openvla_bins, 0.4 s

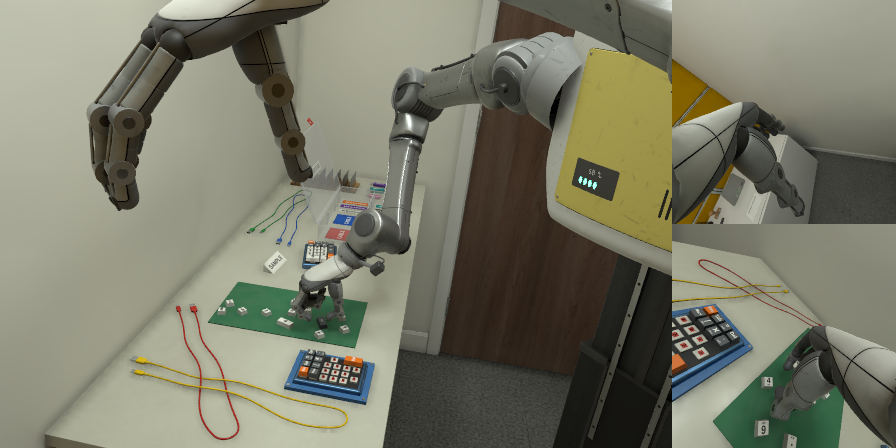R -37 205 1189, -5 92 40, -99 -1 -11, 15, tips 16 28 122, 18 73 123, 7 47 80, -11 43 71. L -83 -37 378, -6 92 39, 87 -14 47, 104, tips 9 10 133, 25 -112 135, 6 -113 135, -11 -113 131. Base. Camera 697, 7 -92 -39

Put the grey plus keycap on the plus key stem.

134 129 151 128 113 121 39 128 128 128 128 128 128 128 128 128 128 128 128 128 128 128 128 128 128 255 128 128 128 128 128 128 128 128 128 128 128 128 128 128 128
